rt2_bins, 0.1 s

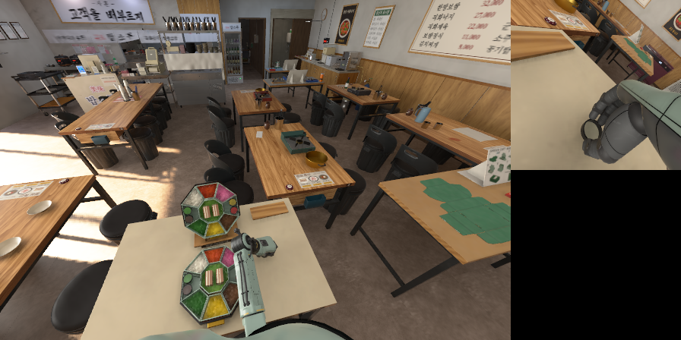R 450 268 850, 0 -1 -100, 89 -45 0, 37, tips 20 28 148, 31 84 150, 8 84 149, -14 51 68. Base. Head 38 40. Camera 97 52 1764, 60 47 -64, 61 -79 0

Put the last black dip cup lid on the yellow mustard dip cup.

0 128 128 137 128 128 128 206 128 128 128 128 128 128 128 128 128 128 128 128 128 128 128 128 128
